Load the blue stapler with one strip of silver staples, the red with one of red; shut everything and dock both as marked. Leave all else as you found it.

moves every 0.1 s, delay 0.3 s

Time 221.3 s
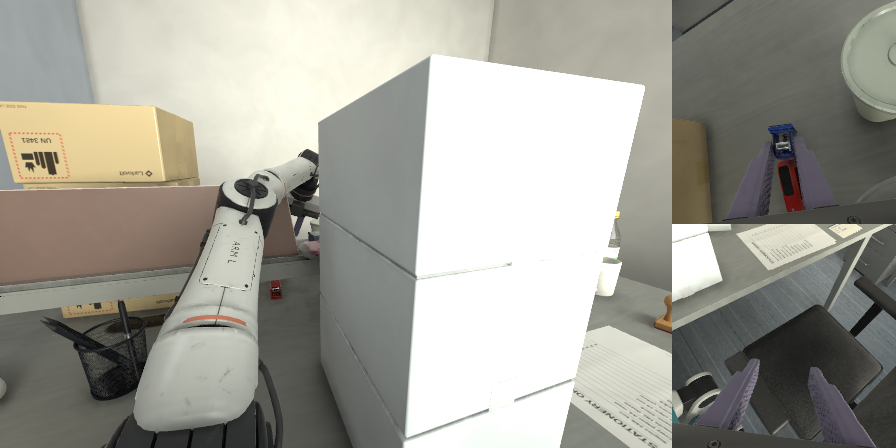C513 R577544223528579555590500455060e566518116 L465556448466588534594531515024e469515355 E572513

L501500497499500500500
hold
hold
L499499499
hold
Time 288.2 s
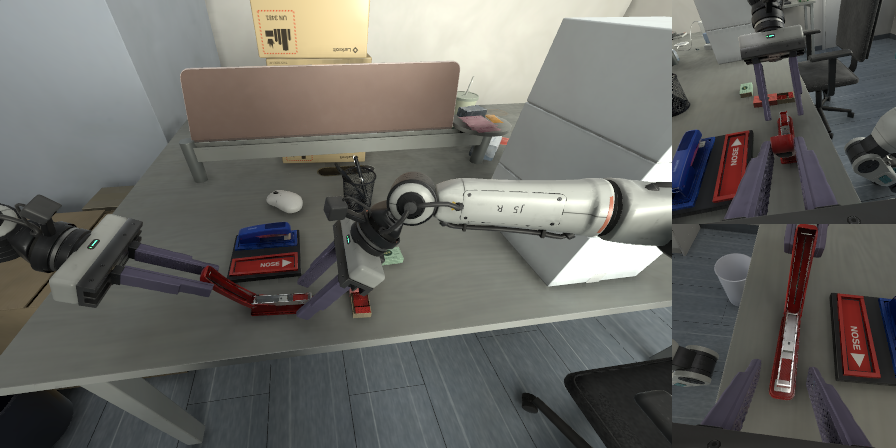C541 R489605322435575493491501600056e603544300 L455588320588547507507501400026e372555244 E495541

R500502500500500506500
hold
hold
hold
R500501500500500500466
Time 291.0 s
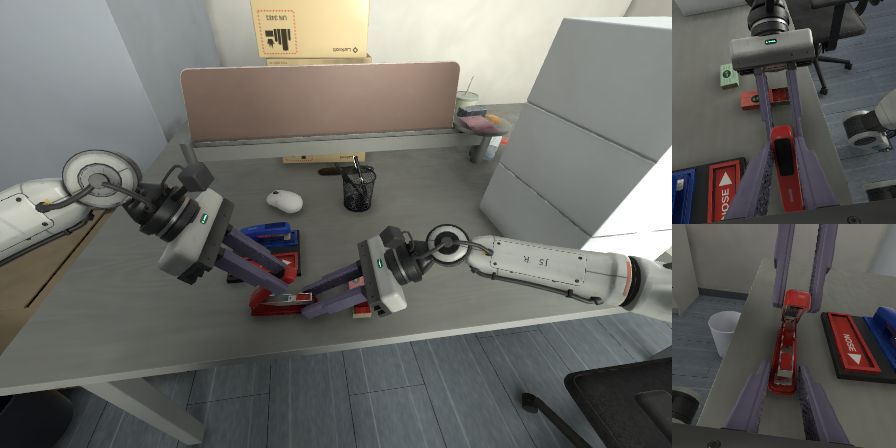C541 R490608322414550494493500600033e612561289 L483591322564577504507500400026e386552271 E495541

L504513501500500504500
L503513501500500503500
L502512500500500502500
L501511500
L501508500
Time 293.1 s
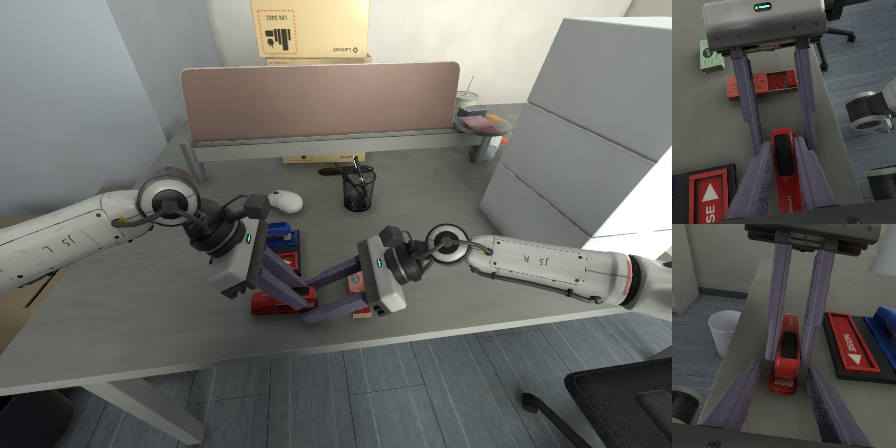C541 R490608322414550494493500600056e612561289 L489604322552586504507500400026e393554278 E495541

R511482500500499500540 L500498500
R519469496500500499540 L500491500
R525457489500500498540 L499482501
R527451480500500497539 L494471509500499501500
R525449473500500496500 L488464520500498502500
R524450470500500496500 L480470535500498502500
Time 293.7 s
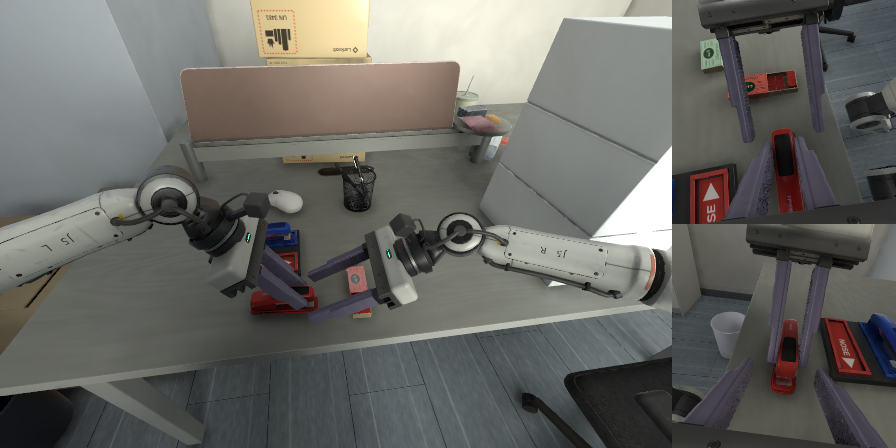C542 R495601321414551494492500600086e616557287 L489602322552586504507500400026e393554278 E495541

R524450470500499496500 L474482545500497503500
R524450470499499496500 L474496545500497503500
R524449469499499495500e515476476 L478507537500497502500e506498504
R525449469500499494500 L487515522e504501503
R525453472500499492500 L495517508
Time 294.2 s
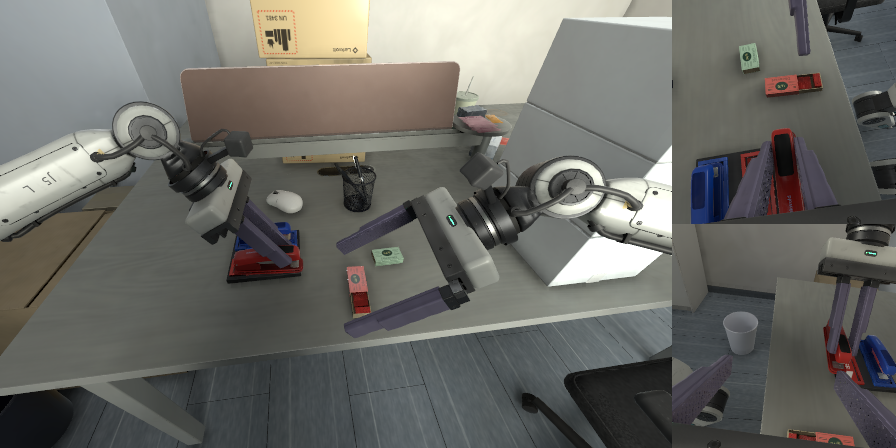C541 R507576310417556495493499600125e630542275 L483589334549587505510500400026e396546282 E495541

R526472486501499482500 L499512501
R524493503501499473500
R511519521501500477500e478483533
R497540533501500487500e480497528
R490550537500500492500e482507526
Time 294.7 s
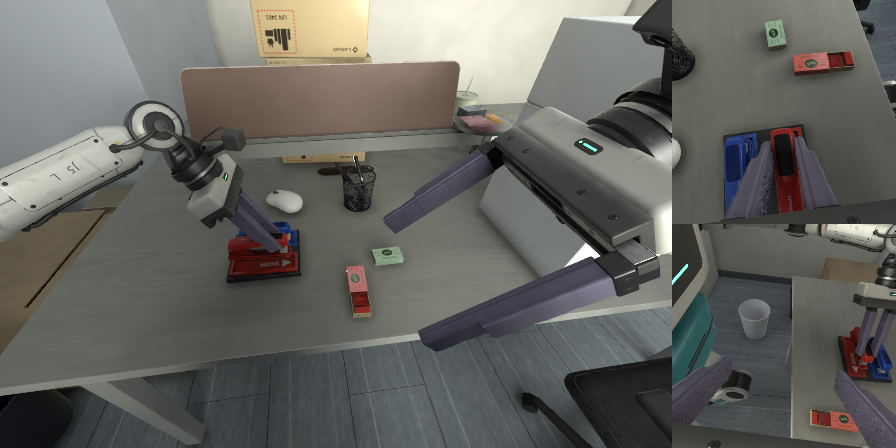C541 R523550294429571495493499600125e633530268 L475593347547588506513500401026e398547284 E495541

R488552538500500494500e480510526
R487553538501500495500
R488552537502500495500
R488550536501500495500
R488547534501501495500
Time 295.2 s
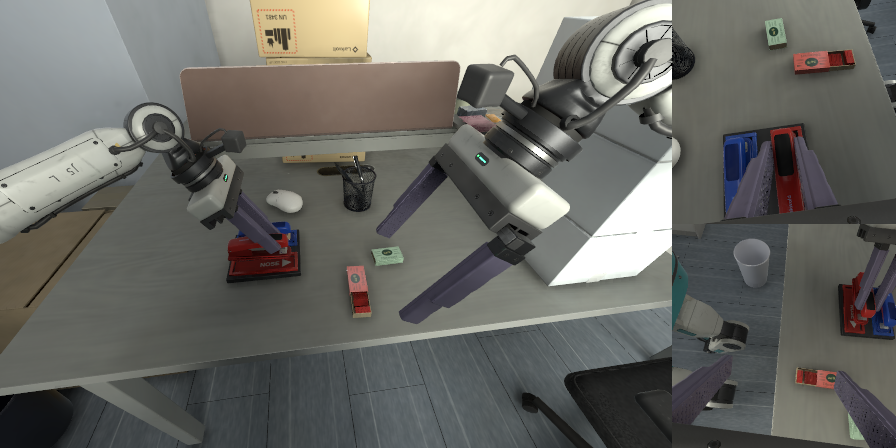C541 R522569310451587495493501600125e623528283 L475594347547588506513500401026e398547284 E495541

R491536526501501496500
R495523516
R497511508501500499500
hold
hold
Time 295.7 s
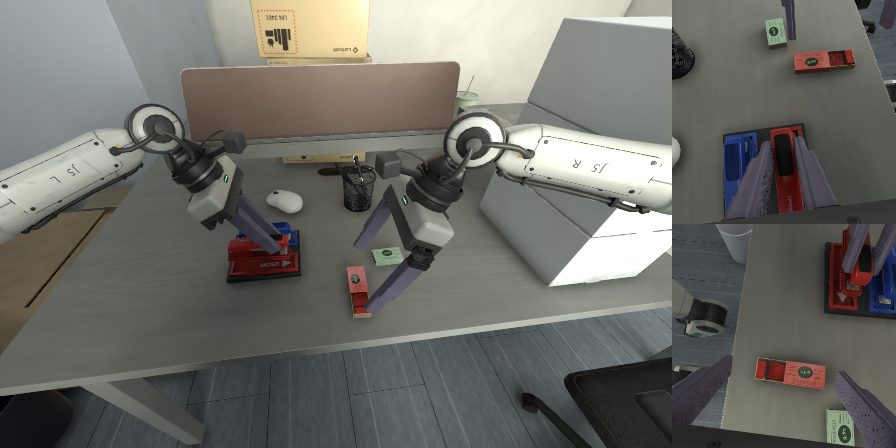C542 R517594328459591496493501600125e611536295 L475594347547588506513500401026e398547284 E495541

hold
hold
R500505500 L500504499
R500512500 L501508498500501501500
R500521501 L501510499
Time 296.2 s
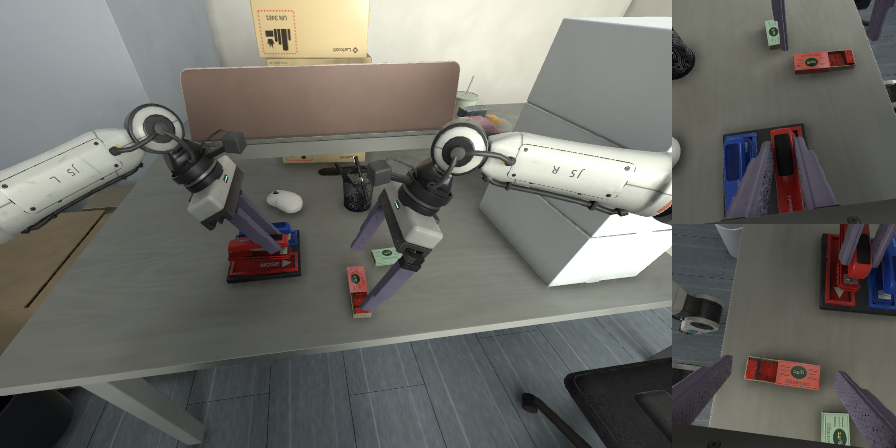C541 R516597330460591497493501600125e609537296 L475594347547588506513500401026e398547284 E495541

R500527501 L500510500
R500523500 L499509500
R501516500 L500507500
R500507500 L503504500500500499500
L505502500
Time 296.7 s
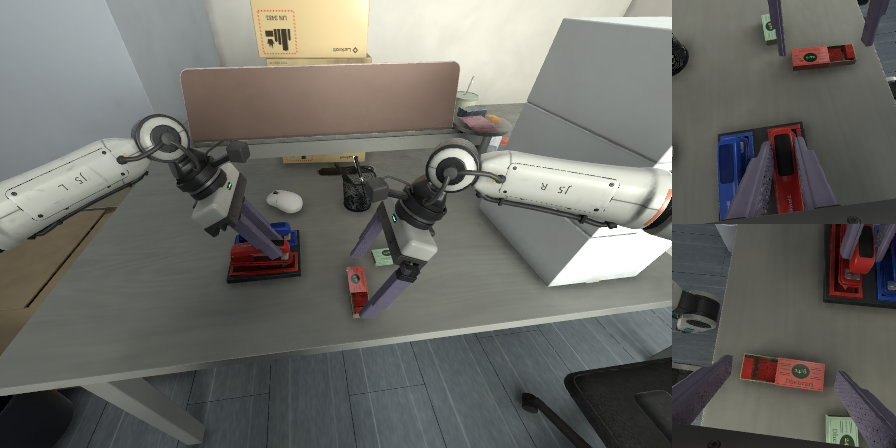C541 R516605330460591497493501600125e609541296 L475598346546588506512500401026e398549284 E495541

R500500500 L502503500500500497500
L499503500501500496500
L499501500501500497500
hold
hold
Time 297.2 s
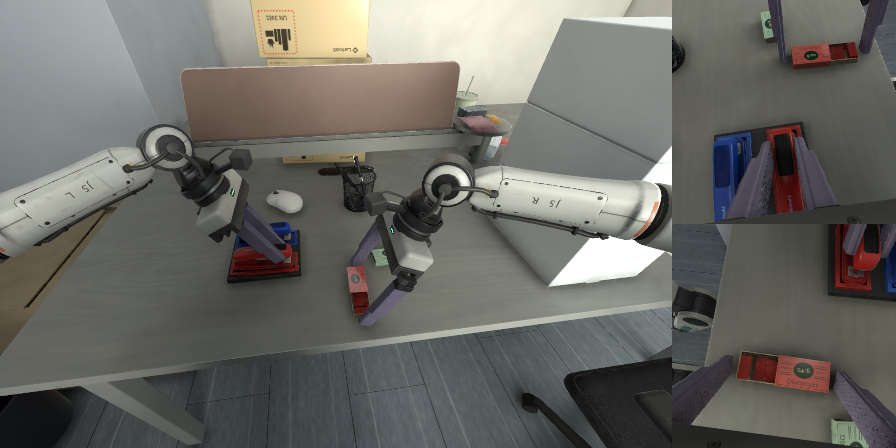C541 R516610330460591497493500600125e609543296 L476601346548587506512500401026e398550283 E495541

R500500500500501500460 L500501501500500500530
R500500500500501500460
R500500500500500500460
R500500500500500500460e499496501 L500500500
R500500500500500500490
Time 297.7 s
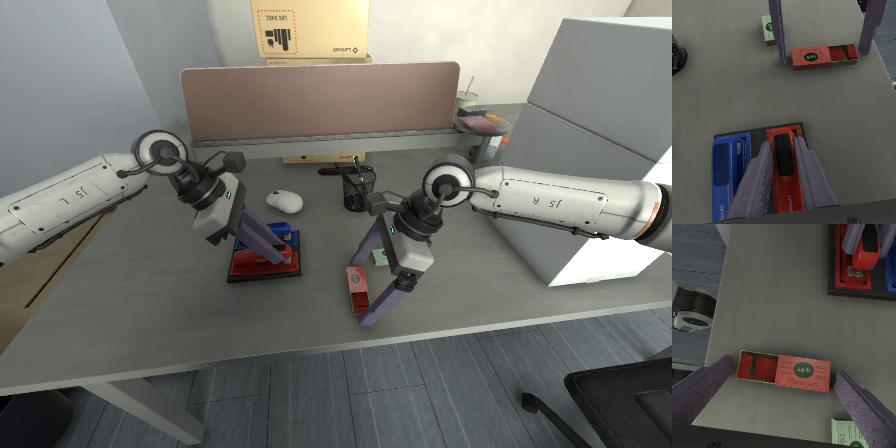C541 R516610330460591497494500600125e609543296 L476601346551586507512500401026e397552282 E495541

R500499500500500500490
R500500500500500500490
R500500500501500500490
R500500500500500500473
R500500500500500500500
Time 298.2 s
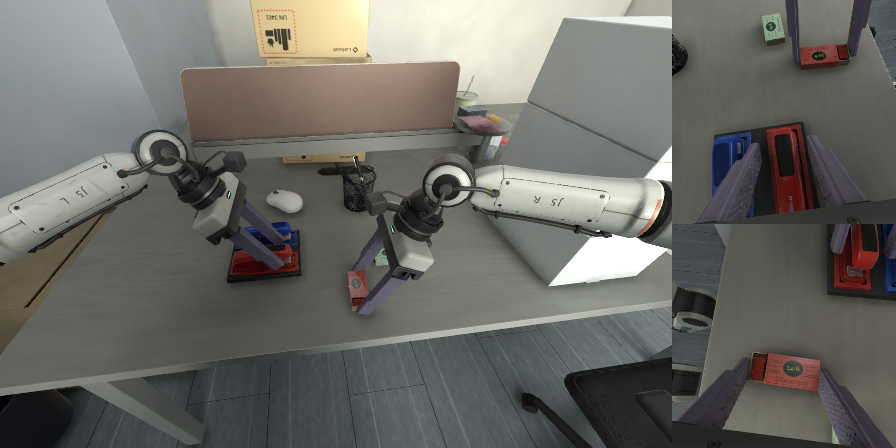C541 R516610330460591497494501600081e609542296 L476601346551586507512500401056e397551282 E495541

hold
hold
hold
hold
R500492500 L497494499
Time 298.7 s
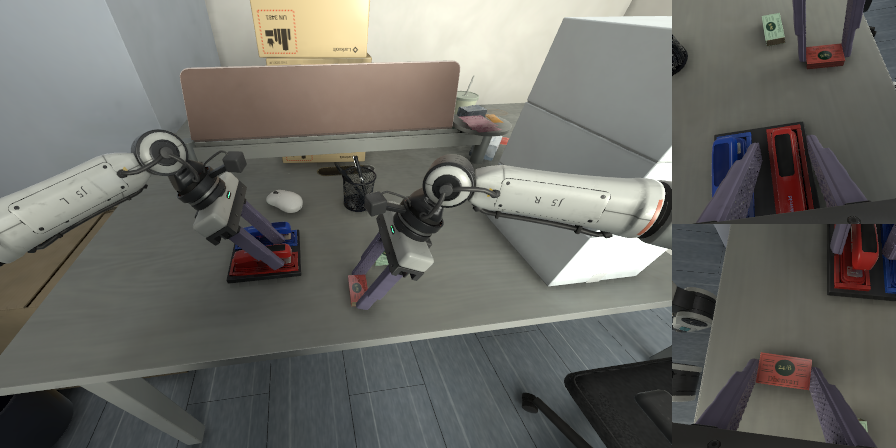C541 R516609330459591497494500600061e609542296 L476601346551586507512500401056e397551282 E495541

R502483501500502500500 L492486497
R512477507500511500497 L487474491
R523477512500520500496 L485466482
R530485516500527500508 L488463474
R534496519500531500500 L492468468
R535501520500533500500 L495477474
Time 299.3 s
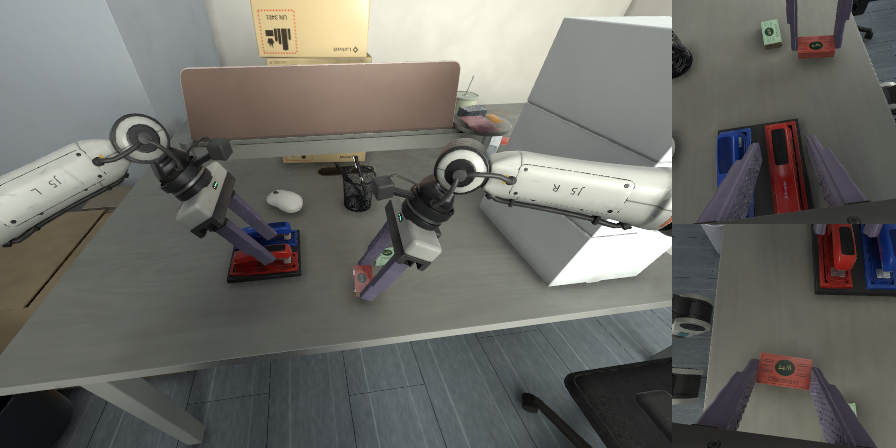C541 R520602332460591502505500600061e611539294 L472593344551586507512501401056e394549280 E495541

R535501520500533500500 L497486483
R536502520500532500500 L499493492
R536502520500533500500e509494489
R536501519500533499500e506495493
R535500520500533499500e505498495
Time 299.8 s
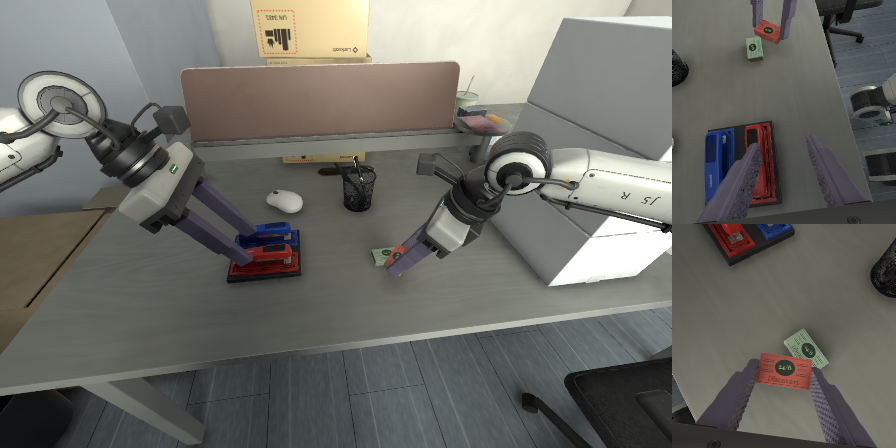C541 R536600341466591522555500584061e622537285 L468580332551586507513501401056e386543273 E495541

R535502520500533500500e502500498
R534504518500531500500
R527512514500524500500
R518519510500516500500
R508520505500509500500
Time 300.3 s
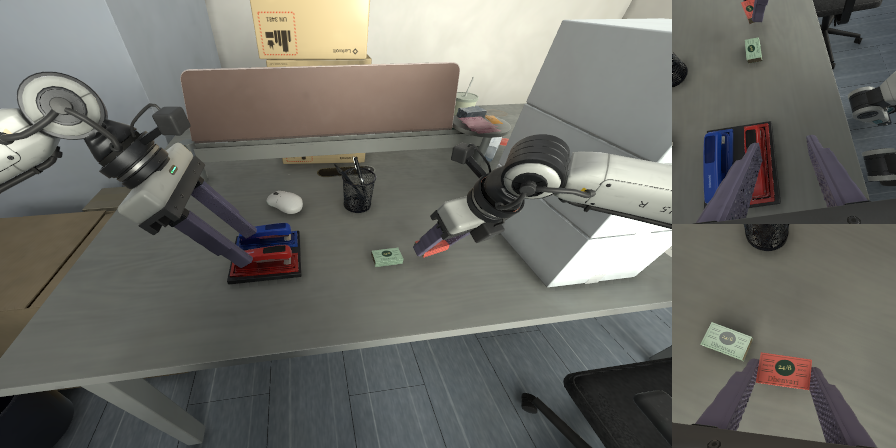C541 R556601352485591538593500536061e625536281 L468580331551586507512501401056e386544273 E495541

R502516501
R500509500
hold
hold
R500500500500500500524
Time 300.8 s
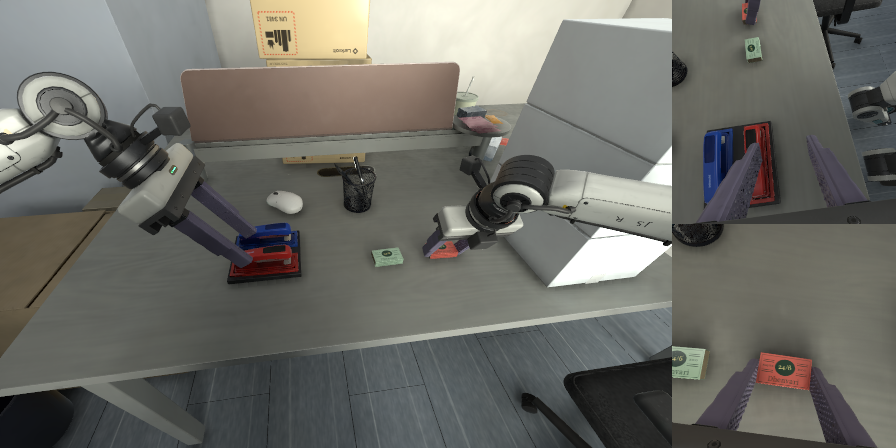C541 R564610356496591540600500510061e625539282 L468580331551586507512500401056e386544273 E495541

hold
hold
hold
hold
hold
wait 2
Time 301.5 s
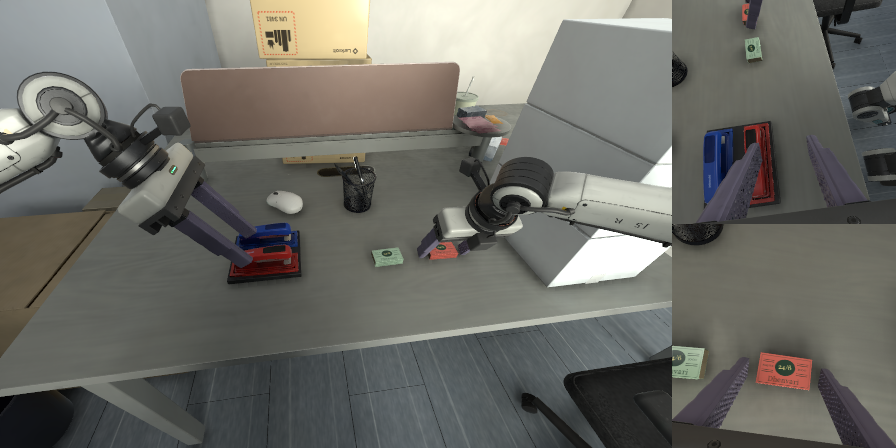C541 R564610356496591540600500510085e625539282 L468580331551586507512500401056e386544273 E495541

R500491500
R500480498
R500465491
R500455482e506483491
R500451473e508480487
R500455469
R500467475
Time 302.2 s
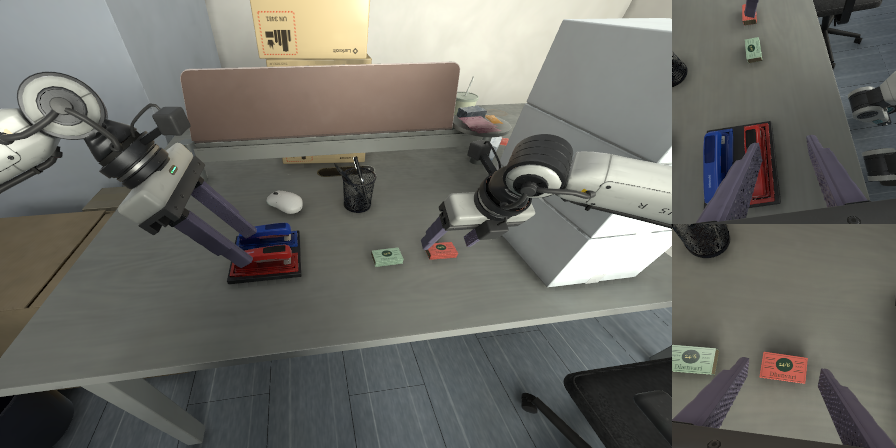C541 R564602355496591541600500510085e626537280 L468580331551586507512500401056e386544273 E495541

R500480484
R500491492
R500497497
hold
hold
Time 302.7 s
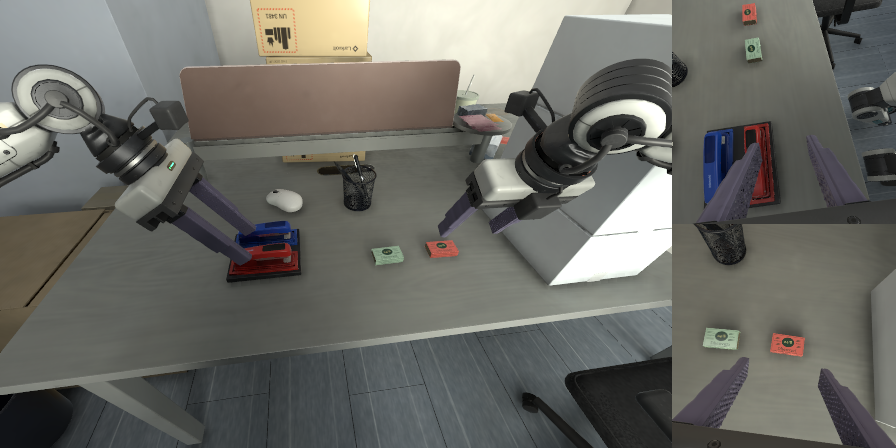C541 R564580342496591541600500510085e630528274 L468579331551586507512500401056e386543273 E495541

hold
hold
hold
hold
hold
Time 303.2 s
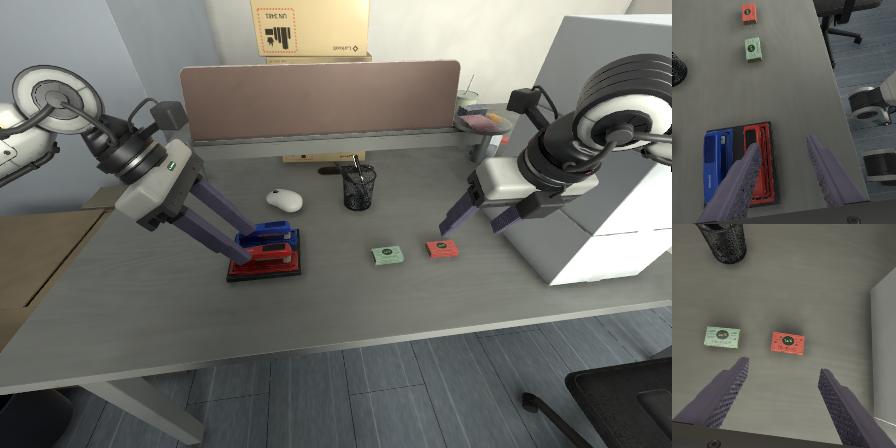C541 R564579341496591540600500510085e630528274 L468579331551586507512500401056e386543273 E495541

hold
hold
hold
hold
hold
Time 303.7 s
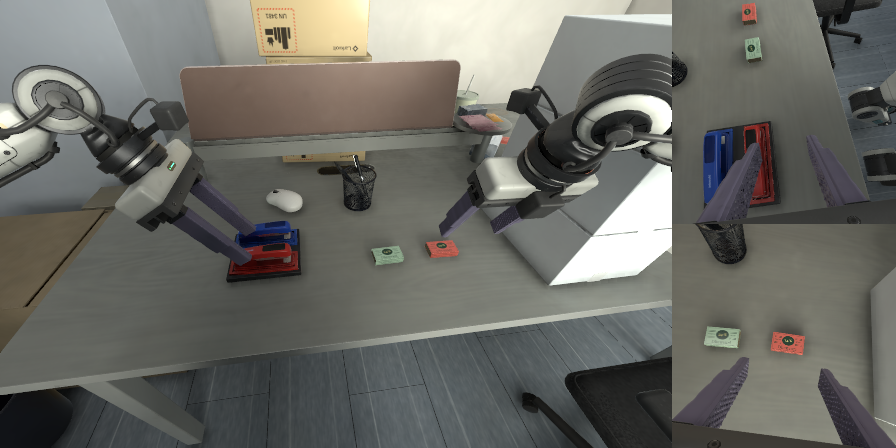C541 R564579341496591540600500510085e630528274 L468579331551586507512500401056e386543273 E495541

done
